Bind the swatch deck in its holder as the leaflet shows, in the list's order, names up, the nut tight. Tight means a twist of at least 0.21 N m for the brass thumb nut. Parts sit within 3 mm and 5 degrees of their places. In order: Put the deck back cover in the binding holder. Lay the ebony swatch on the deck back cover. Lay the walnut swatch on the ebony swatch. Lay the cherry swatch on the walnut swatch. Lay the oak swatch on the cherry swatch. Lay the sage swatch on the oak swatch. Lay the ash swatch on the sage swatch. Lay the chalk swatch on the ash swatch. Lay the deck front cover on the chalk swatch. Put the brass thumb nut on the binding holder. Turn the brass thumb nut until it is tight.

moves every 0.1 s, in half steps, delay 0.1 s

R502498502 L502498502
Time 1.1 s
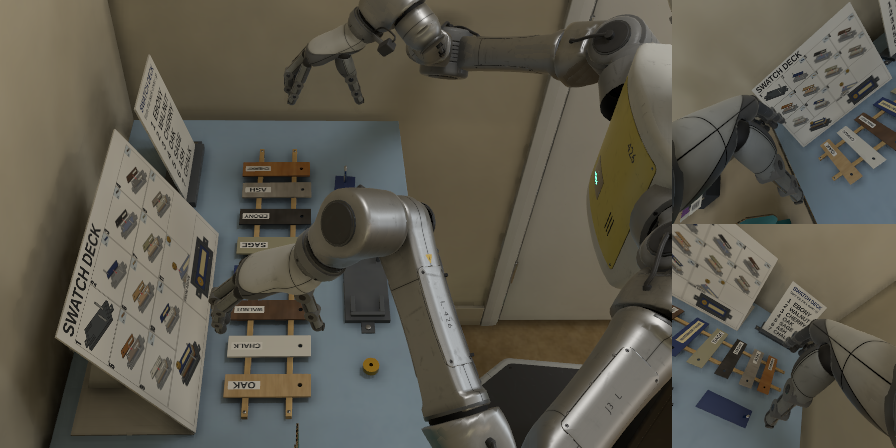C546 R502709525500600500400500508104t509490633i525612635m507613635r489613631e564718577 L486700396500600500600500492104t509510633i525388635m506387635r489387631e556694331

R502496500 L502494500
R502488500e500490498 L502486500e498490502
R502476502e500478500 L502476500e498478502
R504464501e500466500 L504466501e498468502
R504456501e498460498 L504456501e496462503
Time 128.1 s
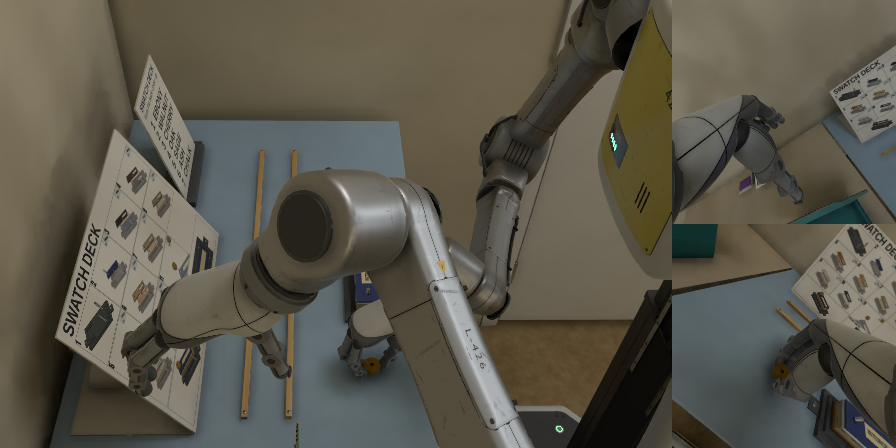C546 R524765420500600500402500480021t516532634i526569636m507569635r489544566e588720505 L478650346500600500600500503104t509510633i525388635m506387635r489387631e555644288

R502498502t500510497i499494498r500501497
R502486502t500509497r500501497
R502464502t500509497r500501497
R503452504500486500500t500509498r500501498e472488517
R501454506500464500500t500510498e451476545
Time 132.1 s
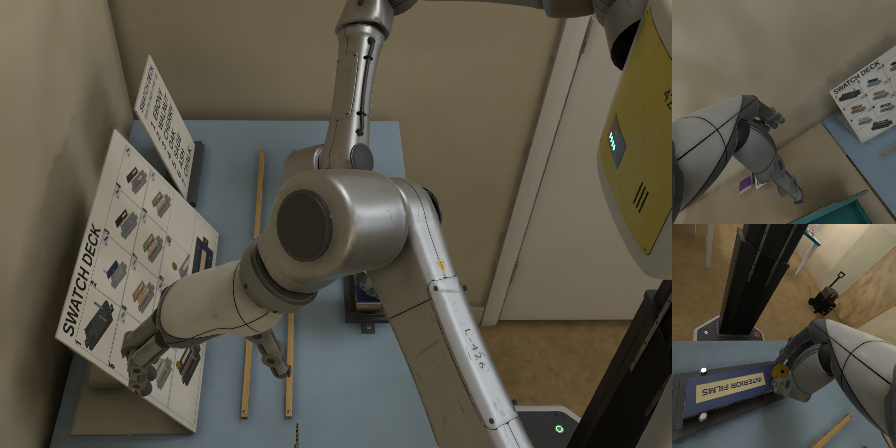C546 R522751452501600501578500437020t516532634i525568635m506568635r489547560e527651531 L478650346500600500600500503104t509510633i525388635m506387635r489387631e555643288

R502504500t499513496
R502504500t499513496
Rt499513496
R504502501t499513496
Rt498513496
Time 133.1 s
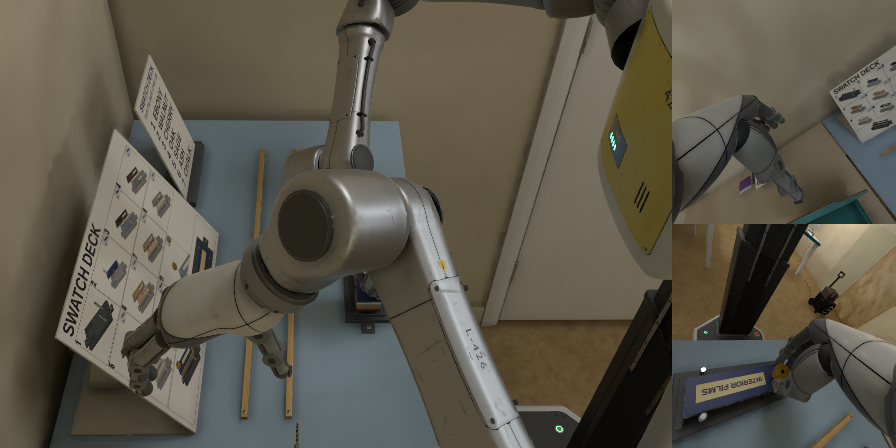C546 R522751452500600501578501437020t516532634i525568635m506568634r489547560e527651531 L478650346500600500600500503104t509510633i525388635m506387635r489387631e555644288

Rt498513496
Rt498513496
Rt498513496
Rt498513496
Rt498513496
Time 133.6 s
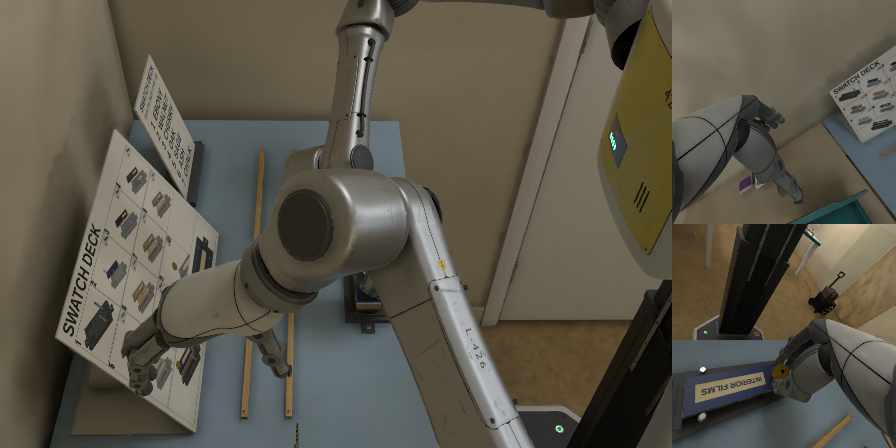C546 R522751452500600501578501437020t516532634i525568635m507568635r489547560e527651531 L478650346500600500600500503104t509510633i525388635m506387635r489387631e555644288

Rt498513497
Rt498513497
R502502502t498513497
R503500504t498514496
R504500501t498514496
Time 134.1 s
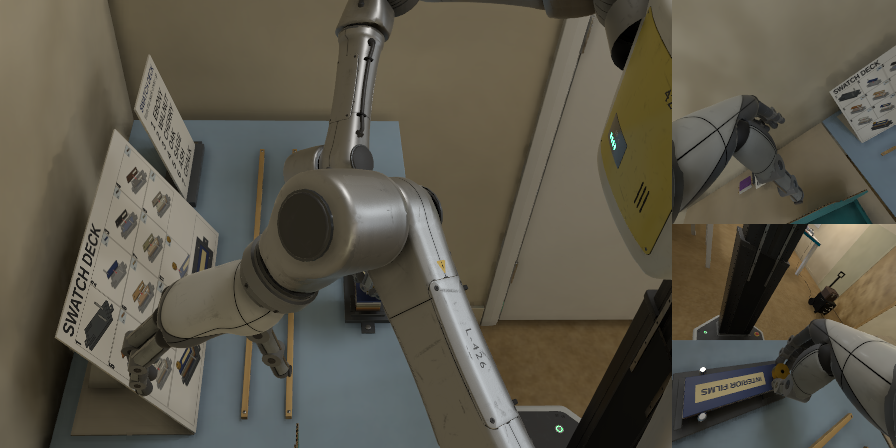C546 R522751452500600501578500437020t516532634i525568635m507568635r489547560e527651531 L478650346500600500600500503104t509510633i525388635m506387635r489387631e555644288

R504498499t498513496
R502498498t498513496
R502498500t498513496
R500496502t498513497
R500498502t497513497
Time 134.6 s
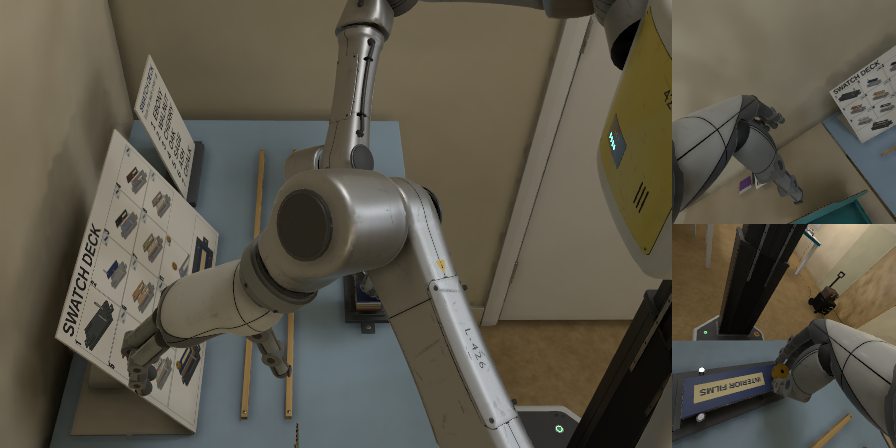C546 R522750452501600501578501437020t516532634i525568635m507569635r489547560e527651531 L478650346500600500600500503104t509510633i525388635m506387635r489387631e555643288

R500500502t497513497
R502504502t497513496i499493498
R502504502t497513496
Rt497513496
Rt497513496
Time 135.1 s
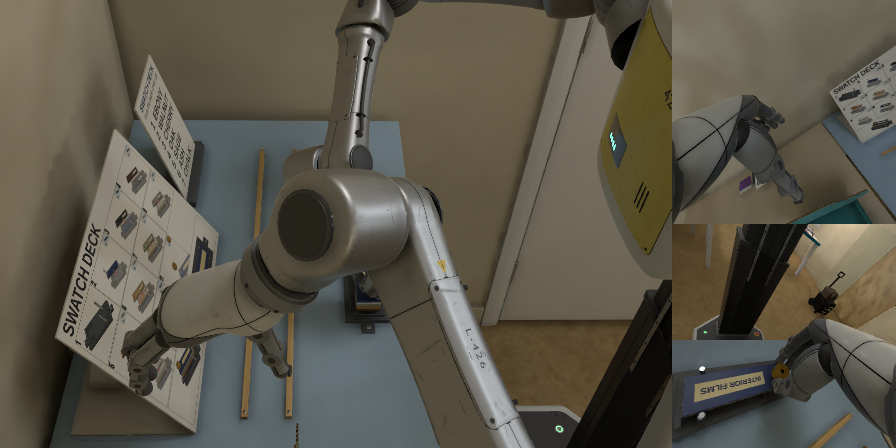C546 R522751452500600501578501437020t516532634i526568635m507568635r489547560e527651531 L478650346500600500600500503104t509510633i525388635m506387635r489387631e555643288

R503502504t497513496
R503500506t497513496
Rt497513497
R503498506t497513497
R505498505t497513497
R505500503t497513496
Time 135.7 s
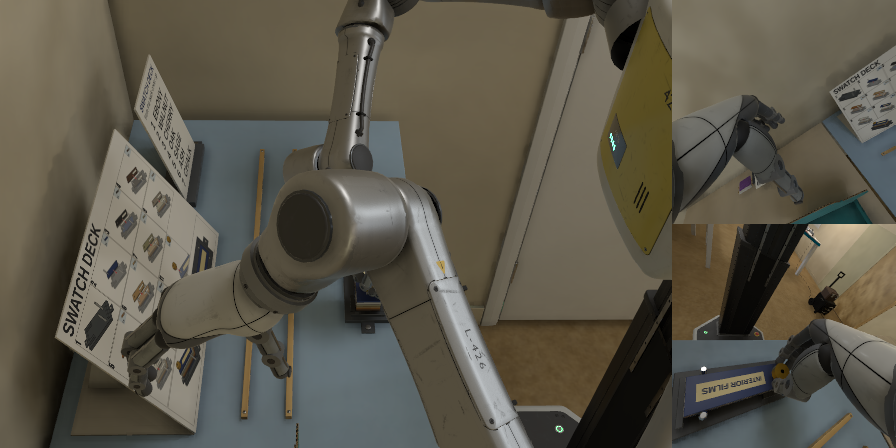C546 R522750453500600501578501437020t516532634i526568635m507569635r489547560e527651531 L478650346500600500600500503104t509510633i525388635m506387635r489387631e555644288

R504502499t497513496
Rt497512496m499496499
R502502500t497513496
Rt497513496
Rt497513496
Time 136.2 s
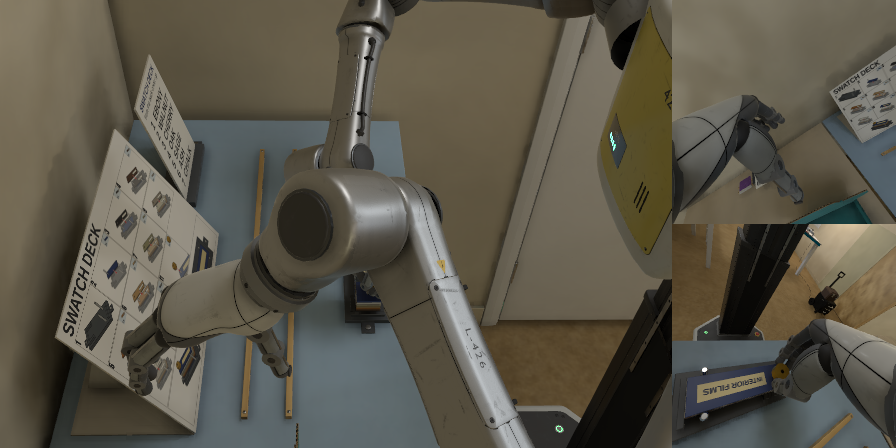C546 R522751453500600501578501437020t516532634i526568635m506568635r489547560e527651531 L478650346500600500600500503104t509510633i525388635m506387635r489387631e555643288

R506498499t497513496
R506500499t497513496
R504498497t497513496
Rt497513496m500495498
R502500498t497513497
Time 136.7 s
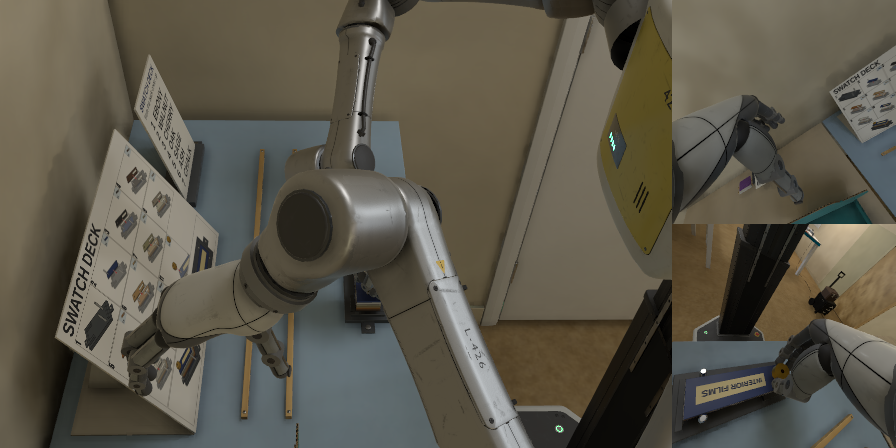C546 R522750452500600501578501438020t516532634i526568635m506569635r489547560e527651531 L478650346500600500600500503104t509510633i525388635m506387635r489387631e555644288

R502502500t497513497
R502502502t497513497
R502502502t497513496
R502502502t497513496
R502504500t497512496m500496498
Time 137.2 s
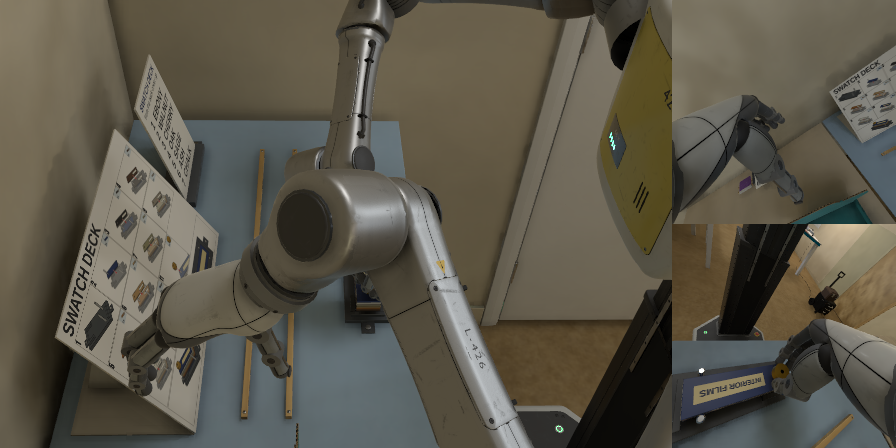C546 R522751452501600501578500437020t516532634i526568635m506568635r489547560e527652531 L478650346500600500600500503104t509510633i525388635m506387635r489387631e555643288

R502504502t497512496
R502504502t497513496
R502504502t497513497
R502504502t496513497
R502504502t496513496m500496499
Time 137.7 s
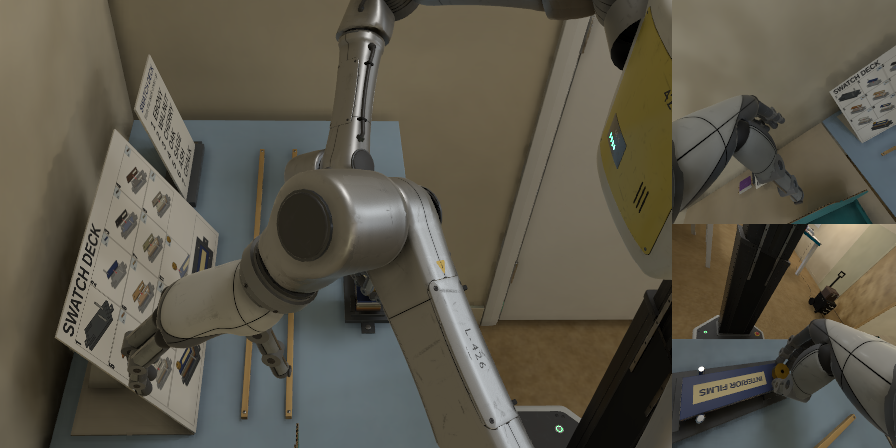C546 R522753452500600501578500437020t516532634i526568635m506568635r489547560e527653530 L478650346500600500600500503104t509510633i525388635m506387635r489387631e555643288

Rt496513496
R502506502t496513496
Rt496513496
R502504502t496513496
Rt496513496
Rt496513496
Rt496513496
R502498502t496513496
Rt496513496
Rt496513497
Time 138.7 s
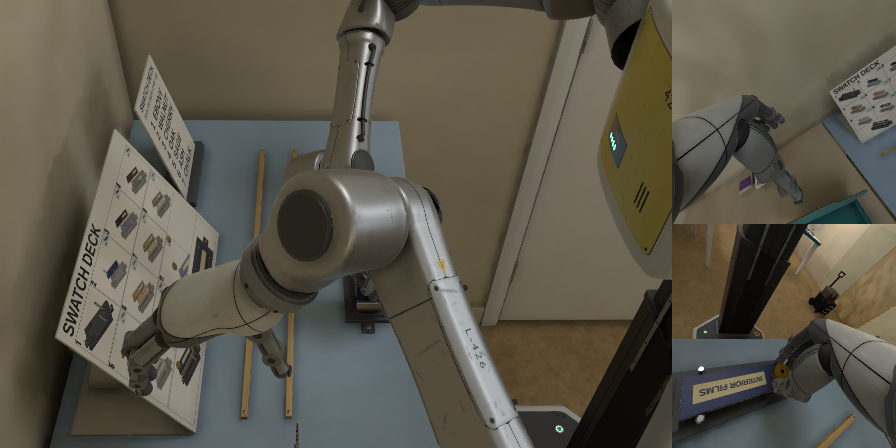C546 R522753452501600501578500437020t516532634i526568635m506568635r489547560e527653530 L478650346500600500600500503104t509510633i525388635m506387635r489387631e555644288

Rt496513497
Rt496513497
R502500502500516500500t496513496
R502500502500550500500t496513496
R502502502500578502500t496513496
R501502504500588502500t496513496i499493498
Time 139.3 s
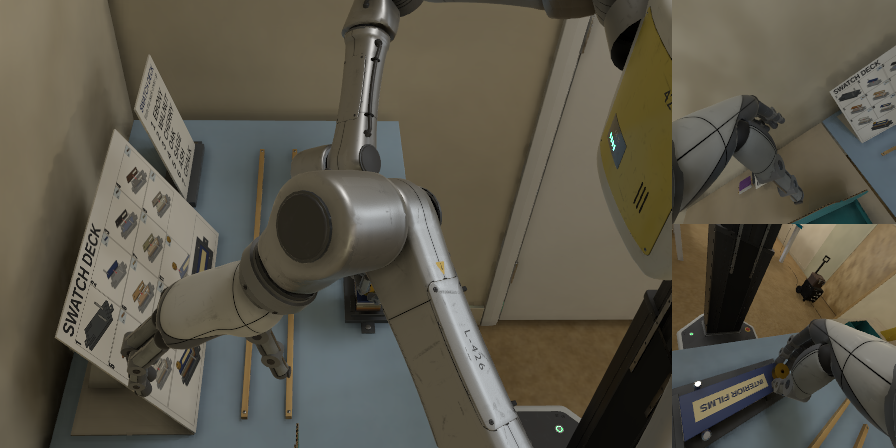C546 R522753452501600502555502416020t516532634i526568635m506568635r489547560e531652537 L478650346500600500600500503104t509510633i525388635m506387635r489387631e555643288

R503502504498590500500t495513496
R506502499496590501500t495512496
R508500499496590503500t495512497
R506500499498590502500t495513496
R506500499498590502500t496514496
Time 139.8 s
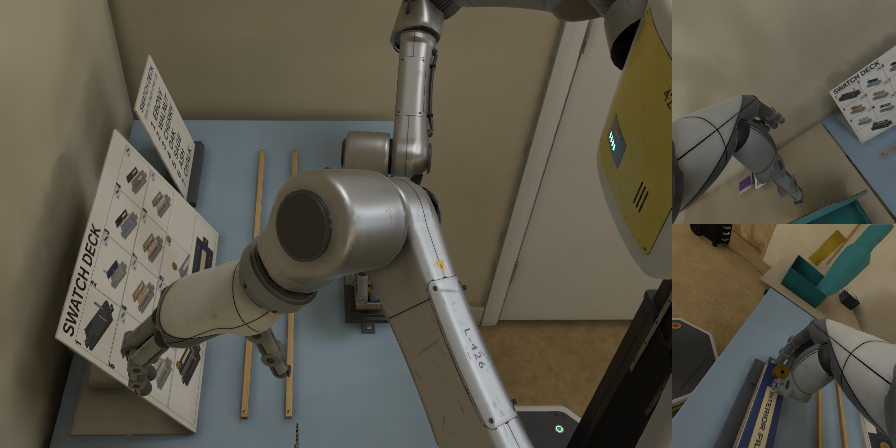C546 R523753452503600501477502403020t515531634i526567635m506568635r489547560e556671552 L478650346500600500600500503104t509510633i525388635m506387635r489387631e555644288

R504502499499590504500t496514496
R502502500499592504500t495514496
R502500500501592504500t495514496
R502500500500592502500t495514496
R502500500500590502500t495514496
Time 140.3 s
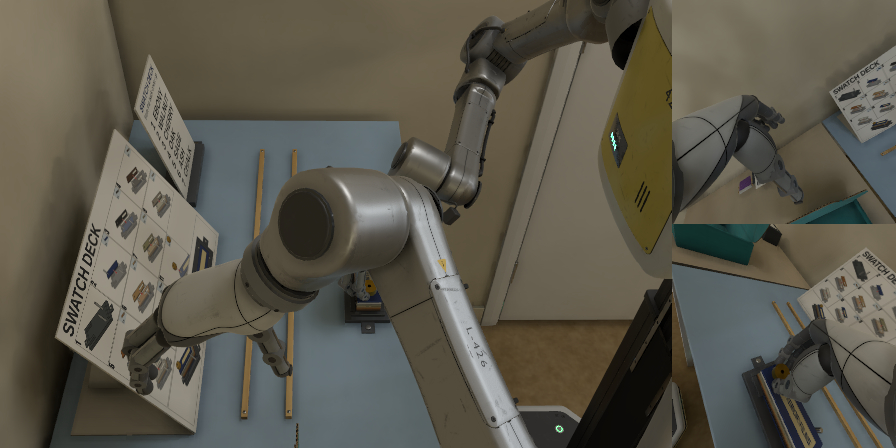C546 R523753452502600499413501451020t515532634i526568635m506568635r489547560e586701543 L478650346500600500600500503104t509510633i525388635m506387635r489387631e555644288

R502500500501590504500t495514496
R502500498503590504500t495514496
R504500497502574502500t497508498i500497499m500498499e537556398
R504500497502540500500t500501500i500499500m500499500
Rt500499500i499500500m500500499
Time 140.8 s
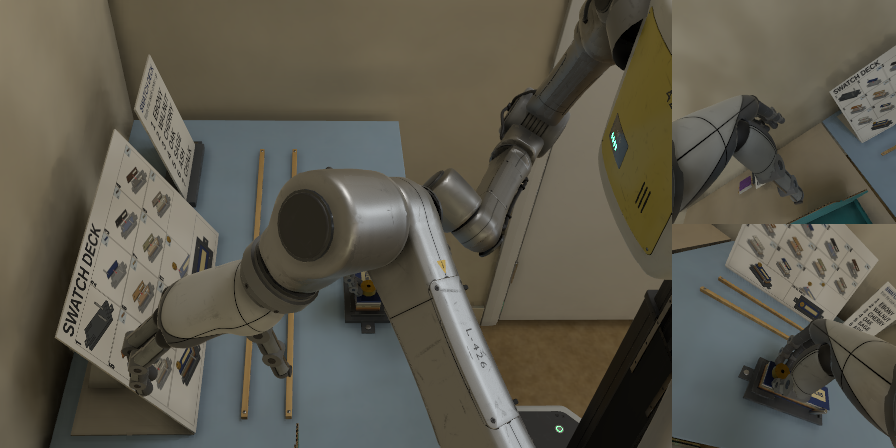C546 R523753451500600498401501514021t515532634i526569635m506569635r489547560e599718519 L478650346500600500600500503104t509510633i525388635m506387635r489387631e555644289

Rt500499500i499500500m500500499
Rt500499500i500501500m500501500
Rt500499500i500501500
Rt499495500i500505500m500504501
Ri500506500m500506500r500498505
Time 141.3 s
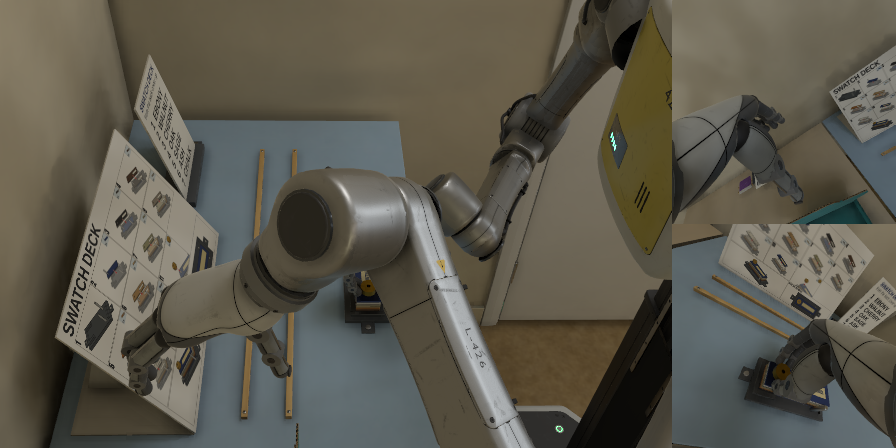C546 R523753451500600499401501515026t515529634i526571636m506571635r489547560e599718519 L478650346500600500600500503104t509510633i525388635m506387635r489387631e555644288

Rt500497500m500506500r500497507
Rm500503500r500497507
R503500504m501500500r500499506
R503502504502500502500m500499500
Rm500499500r500500503
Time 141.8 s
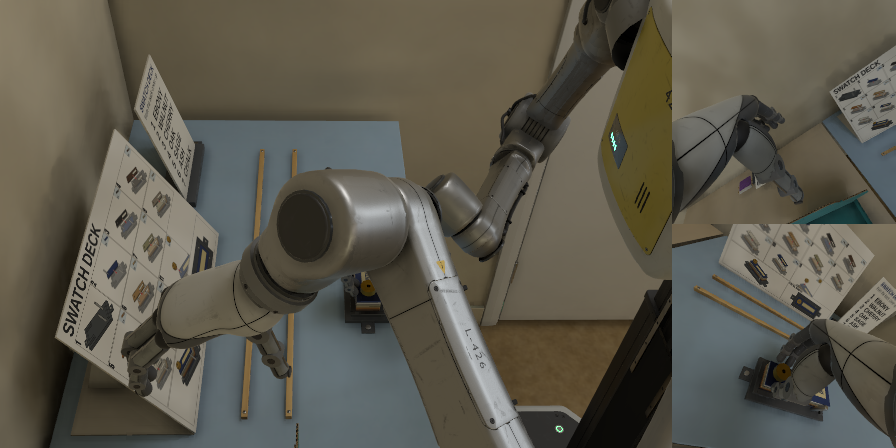C546 R523753451500600499401500515034t515526634i526576636m507576635r489544570e599718519 L478650346500600500600500503104t509510633i525388635m506387635r489387631e555644288

hold
hold
R501498504502458500500
R499498506502416500500e448436610
R499498508500398500500
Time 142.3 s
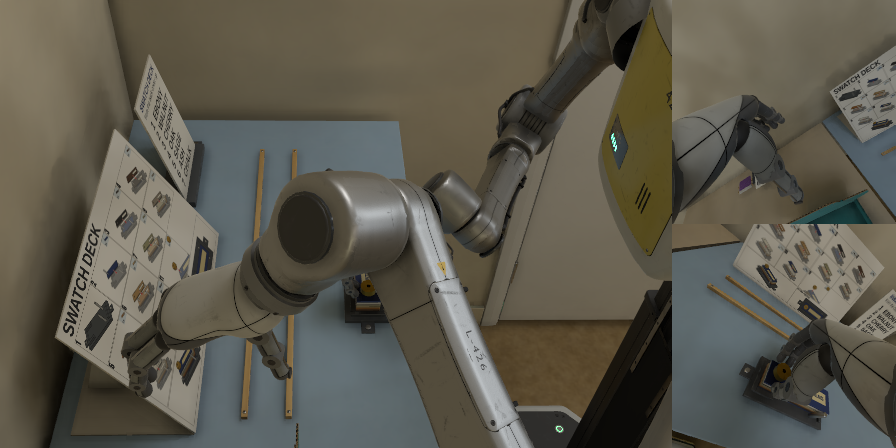C546 R523753451500600502401500485034t515526634i526576636m507576635r489544571e595712529 L478650345500600500600500503104t509510633i525388635m506387635r489387631e555644288

R501498506498396498500
R503496504498394498500e395384597
R502496502497394496500
R500496502497394496500
R500496502495396497500
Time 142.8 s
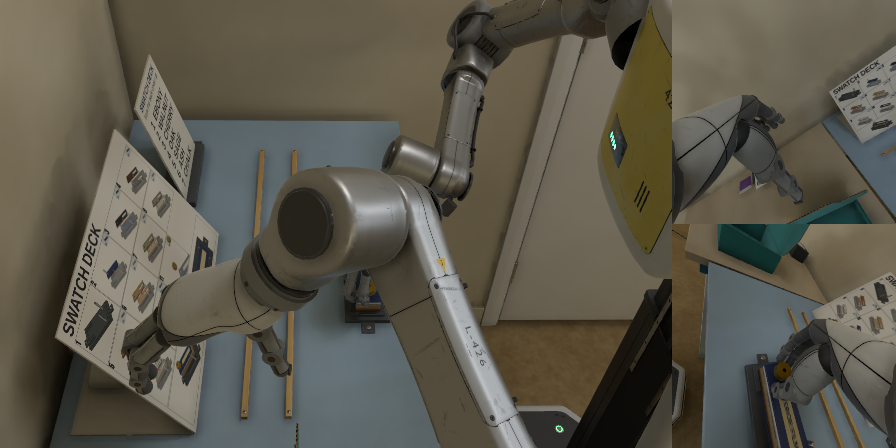C546 R523754452499600502456502410034t515526634i526576636m507576635r489544571e567683552 L478650346500600500600500503104t509510633i525388635m506387635r489387631e555644288

R498496502495404497500
R499494504497410496500
R499494504499416496500
R497496505502420498500e387394408
R498494502502418498500
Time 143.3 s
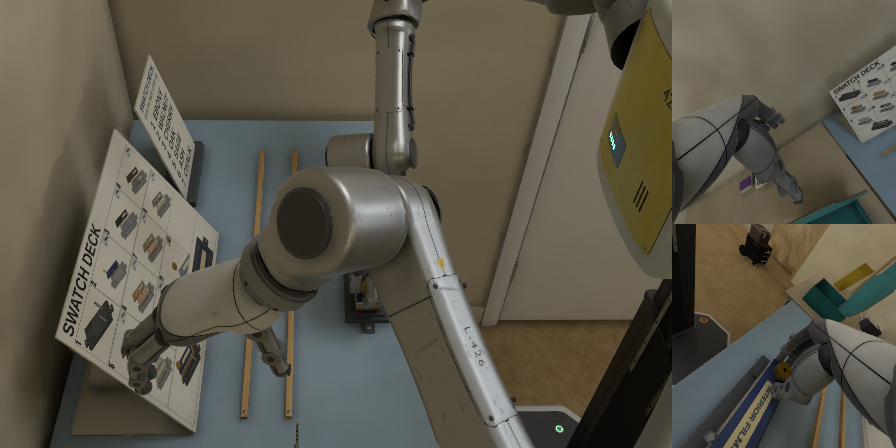C546 R522754453498600500535501406034t515526634i526577636m507576635r489544571e532648540 L478650346500600500600500503104t509510633i525388635m506387635r489387631e555643288

R504494499501408496500
R504494499501400496500i500496499
R504496497502396498500i500499500e460518411
R502498498502394498500
R502498498504394497500e463504401
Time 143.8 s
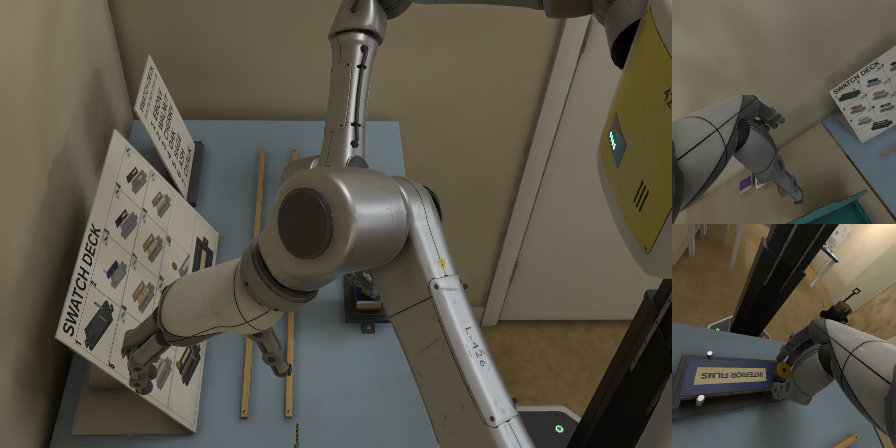C546 R522754452499600499595500469033t515526634i526576636m507576635r489544571e522650521 L478650346500600500600500503104t509510633i525388635m506387635r489387631e555643288

R502496498504394499500t500501500i500498500m500498500
R502496500502394500500t501504500i500494500m500495500e471494403
R502498500502402500500m500495500
R502498502502438502500t501504500i500494500m500495500
R502498502502484502500t501503501i500499500m500496500
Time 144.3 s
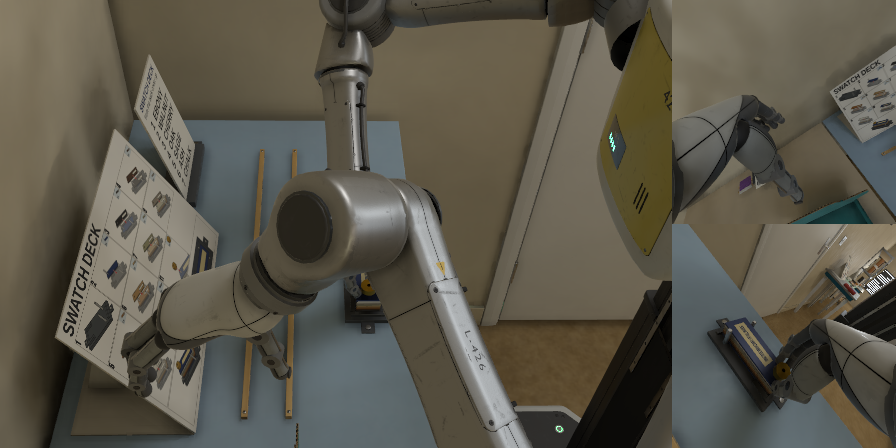C546 R522753452500600500587500550024t515530634i526570636m507571635r489544571e515649502 L478650345500600500600500503104t509510633i525388635m506387635r489387631e555643288

R501500504502538502500t500503501
R501500504500580500500t500501499i499497499e513508553
R501500504500600500500t500507497i499494498m500497498r500500498
R503498504498604500500t501511496i499492498m500494497r500500497
R503498504498606500500t501512497r500500497e531502588
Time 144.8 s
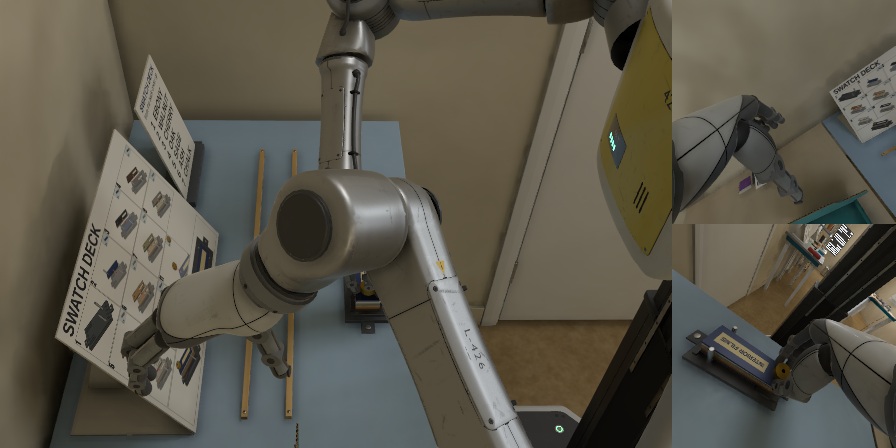C546 R522754452500600501599500486022t515531634i526569635m507569635r489544570e520650516 L478650346500600500600500503104t509510633i525388635m506387635r489387631e555644288

R501498504498606500500t501512497m500494498r500500497
R503498504498606500500t501512497i499493498r500500497e537490583
R503498504498602502500t501512497m499493498r500500497
R501498504498592502500t501512497r500500497
R501498504498580502500t501512497i498493498r500501497
